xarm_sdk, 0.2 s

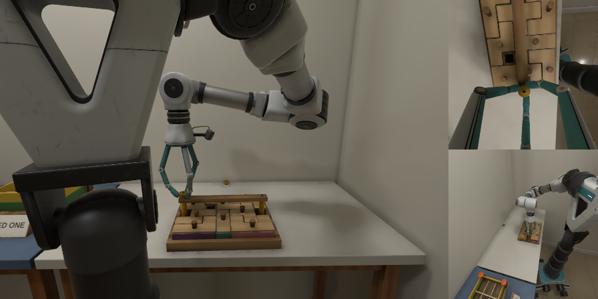R 298 -142 111, 1 0 -100, -64 77 0, 20, tips 0 -15 198, 18 2 198, -9 14 199. Base. Camera -301 -80 382, 93 -29 -24, -30 -95 -1
arm.set_servo_cartesian([297.5, -141.5, 111.3, -179.7, 0.2, -140.5])
arm.set_gripper_position(97)
arm.move_thumb(0.0, -14.6, 198.0)
arm.move_index(17.9, 1.7, 198.1)
arm.move_middle(-9.3, 13.7, 198.6)
base.move(0.0, 0.0, 0.0)

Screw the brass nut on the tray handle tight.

arm.set_servo_cartesian([297.0, -140.1, 112.3, -179.8, 0.2, -146.0])
arm.set_gripper_position(148)
arm.move_thumb(0.0, 13.0, 187.2)
arm.move_index(-24.1, -0.3, 181.1)
arm.move_middle(17.7, -23.3, 178.6)
base.move(0.0, -0.1, 0.0)
